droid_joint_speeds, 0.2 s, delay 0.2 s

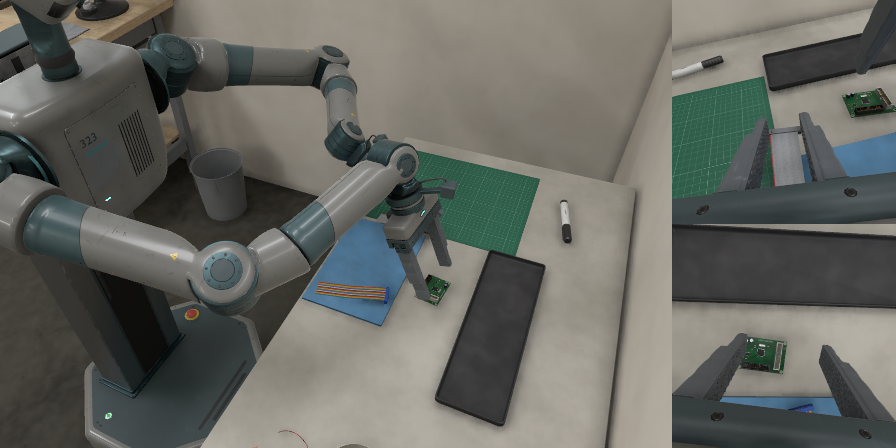R joints 76 -5 -68 67 -134 97 69, 746 110 76, 38 -4 -92, -12 -99 0, 88. L joints 55 59 -70 125 17 -62 -111, 687 282 61, 85 -10 -52, -12 -99 0, 38. Torso joints 668. Camera 905 -587 872, -34 65 -68, 90 43 -4

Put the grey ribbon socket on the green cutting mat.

[0.11, 0.38, -0.07, 0.43, 0.28, 0.07, 0.10, 0.31, 0.09, 0.20, -0.06, -0.30, 0.43, 0.36, -0.37, 0.75, 0.000]
